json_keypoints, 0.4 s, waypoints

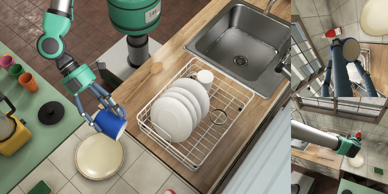R 606 -748 288, 80 -5 -60, -55 -47 -69, 88. Camera 965 -937 1075, -36 36 -86, 75 66 -3
{"arm": {"points": [510.4, -741.8, 360.3, 636.0, -722.6, 325.7, 576.2, -773.2, 250.7]}}

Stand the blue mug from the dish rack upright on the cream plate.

{"arm": {"points": [471.4, -810.0, 273.5, 594.2, -810.8, 242.9, 550.9, -814.2, 175.1]}}
